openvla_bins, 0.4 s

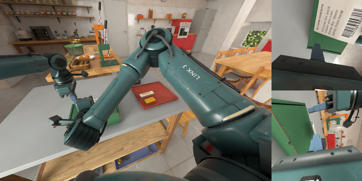R -203 58 412, -35 -24 91, -13 -95 -30, 0. L -312 56 472, 0 80 59, 36 55 -75, 0. Base. Head -26 36. Camera 447, 0 -81 -59

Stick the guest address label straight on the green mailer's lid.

128 142 137 128 130 129 1 152 122 139 128 128 128 0 128 128 128 128 128
